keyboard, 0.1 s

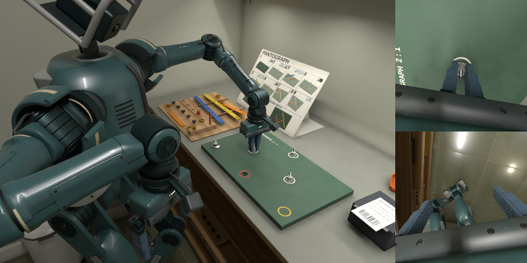R -73 445 376, -1 100 0, -58 0 -82, 110. L 199 642 929, 0 100 1, -90 0 -43, 14. Base. Camera 676, -2 52 86, 100 3 0

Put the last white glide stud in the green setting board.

L> f1 z11
